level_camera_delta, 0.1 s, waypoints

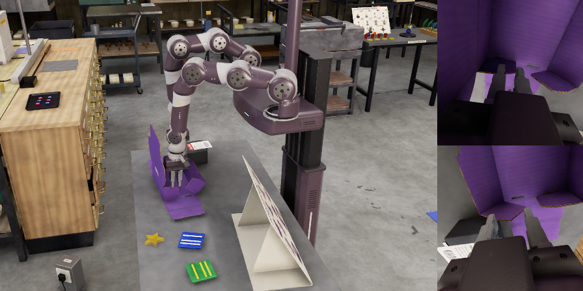R -190 932 1769, 0 100 0, -94 0 -33, 47. L -187 949 1545, -8 100 1, 94 7 35, 19. Base. Camera 1026, 0 45 89, 100 1 0

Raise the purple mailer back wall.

R497504499500498500500 L500503500500500499501 B501501500
